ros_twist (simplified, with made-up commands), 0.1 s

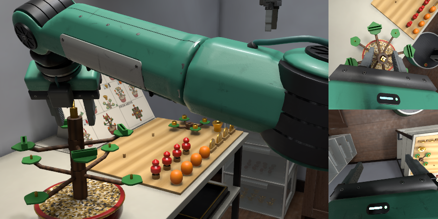R 410 -406 344, 0 0 -100, 0 100 0, 110. L 600 491 231, 23 -48 -84, -90 -43 0, 46. Base. Camera 184 998 431, 41 -87 -28, -91 -42 -1

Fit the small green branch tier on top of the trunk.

right_twist: {linear: {x: 0.000, y: 0.000, z: 0.000}, angular: {x: 0.00, y: 0.00, z: 0.00}}
right_gripper: {position: 0.110}
left_twist: {linear: {x: 0.045, y: -0.146, z: 0.062}, angular: {x: 0.08, y: 0.04, z: -0.13}}
left_gripper: {position: 0.046}
cmd_vel: {linear: {x: 0.000, y: 0.000}, angular: {z: 0.00}}
